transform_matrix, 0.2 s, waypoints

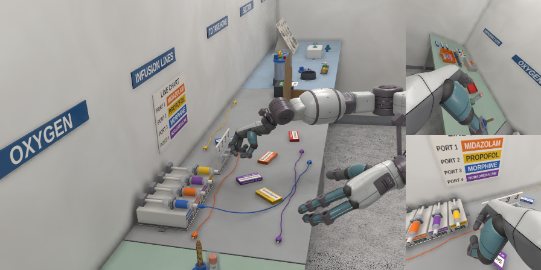R 884 -458 125, 32 47 -82, 74 -67 -9, 6, tips 24 39 133, 27 77 135, 9 54 93. L 638 267 381, 75 -49 -44, -46 -87 18, 119, tips 21 13 152, 30 -130 154, 6 -130 154. Base. Camera 734 1191 907, 16 -91 -38, -99 -14 -7
right matrix: 0.591 0.741 0.319 0.884 0.582 -0.666 0.466 -0.458 0.558 -0.090 -0.825 0.125; gripper: 0.006; thumb: 0.024 0.039 0.133; index: 0.027 0.077 0.135; middle: 0.009 0.054 0.093
left matrix: 0.472 -0.463 0.750 0.638 -0.066 -0.867 -0.494 0.267 0.879 0.183 -0.440 0.381; gripper: 0.119; thumb: 0.021 0.013 0.152; index: 0.030 -0.130 0.154; middle: 0.006 -0.130 0.154
base: 0.000 0.000 0.000

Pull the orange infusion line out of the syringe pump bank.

right matrix: 0.483 0.827 0.287 0.922 0.740 -0.561 0.372 -0.481 0.469 0.033 -0.883 0.105; thumb: 0.024 0.040 0.133
left matrix: 0.473 -0.463 0.750 0.638 -0.067 -0.867 -0.493 0.268 0.879 0.183 -0.441 0.380
